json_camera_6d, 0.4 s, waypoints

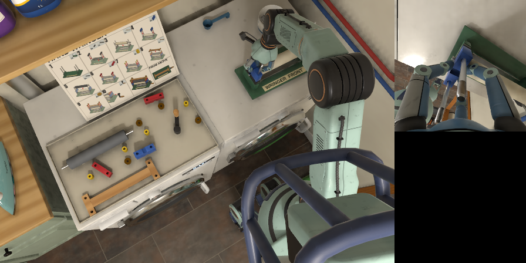R 221 -242 1119, -9 33 94, 89 -40 22, 14, tips 0 -22 146, 7 8 142, -8 9 143. Base. Camera 1125, 0 -29 -96
{"arm": {"position": [0.221, -0.242, 1.119], "rotation": [-0.451, -0.854, 0.258, 0.888, -0.402, 0.222], "gripper": 0.014, "thumb": [0.000, -0.022, 0.146], "index": [0.007, 0.008, 0.142], "middle": [-0.008, 0.009, 0.143]}, "base": [0.000, 0.000, 0.000]}

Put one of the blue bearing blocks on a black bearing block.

{"arm": {"position": [0.221, -0.241, 1.124], "rotation": [-0.452, -0.855, 0.256, 0.888, -0.403, 0.222], "gripper": 0.019, "thumb": [0.000, -0.026, 0.146], "index": [0.010, 0.010, 0.142], "middle": [-0.011, 0.010, 0.143]}, "base": [0.000, 0.000, 0.000]}
